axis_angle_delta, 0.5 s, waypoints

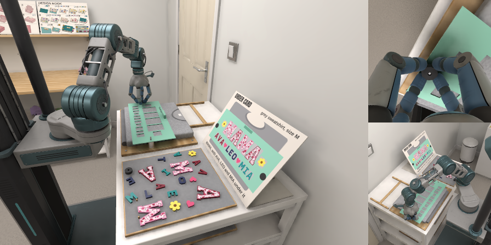R 369 292 66, 0 0 -100, -24 -97 0, 21, tips 0 -19 157, 20 0 157, 0 21 157, -21 0 157. Base. Camera 307 -775 507, 26 83 -49, 96 -28 2

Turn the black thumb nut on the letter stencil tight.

position: 0.0 -0.1 0.1; rotation: 0.00 0.00 1.00 7.1; gripper: 2.8; thumb: 0.0 -0.5 0.1; index: 0.4 0.0 0.0; middle: 0.0 0.4 0.0; ring: -0.4 0.0 0.0
base: 0.0 0.0 0.0
